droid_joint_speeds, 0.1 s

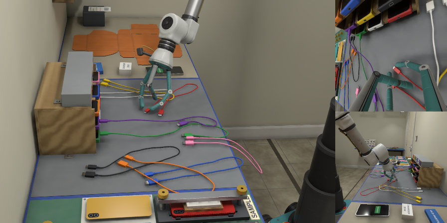R joints 83 70 -138 95 5 1 -108, 558 -377 877, 50 32 -80, -67 -45 -59, 50, tips 0 53 155, 18 11 198, -19 5 198. Torso joints 520. Base. Camera 1139 751 1596, -44 -74 -50, -87 48 5

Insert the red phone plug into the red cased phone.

[-1.02, 0.14, 1.47, -0.56, -2.70, 0.59, 2.35, 0.74, 0.000, 0.000, 0.000, -0.005, 0.013, 0.011, 0.007, 0.012, 0.001, -0.002, 0.000, 0.000, 0.00]
